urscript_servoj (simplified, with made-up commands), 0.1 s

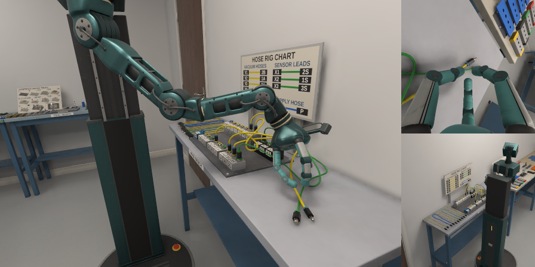R joints -53 41 60 0 -64 116, 517 441 943, 60 -16 -79, 15 -94 31, 18, tips 0 -17 152, 15 9 153, -15 9 152. Torso joints 729. Base. Camera 870 56 1230, -90 31 -30, 34 94 -6
servoj([-0.9244, 0.7171, 1.0517, 0.0048, -1.1241, 2.0288])
rq_move(224)
set_thumb([0.000, -0.017, 0.152])
set_index([0.015, 0.009, 0.153])
set_middle([-0.015, 0.009, 0.152])
set_torso([0.729])
set_base([0.000, 0.000, 0.0000])

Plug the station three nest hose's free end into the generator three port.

servoj([-0.9177, 0.7191, 1.0342, 0.0108, -1.1082, 2.0194])
rq_move(226)
set_thumb([0.000, -0.016, 0.152])
set_index([0.014, 0.008, 0.153])
set_middle([-0.014, 0.008, 0.152])
